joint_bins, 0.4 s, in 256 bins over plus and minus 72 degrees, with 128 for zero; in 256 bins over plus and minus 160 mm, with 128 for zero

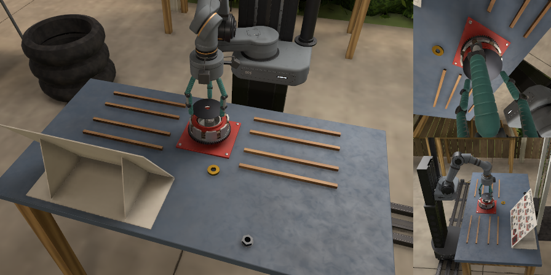R joints 72 -79 16 102 -21 74 8, 440 -108 136, -1 0 -100, -37 -93 1, 102. Torso joints 725. Base. Camera 1309 147 893, -68 -21 -70, -27 96 -2

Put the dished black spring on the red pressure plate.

129 126 129 131 130 122 132 181 128 128 128 128
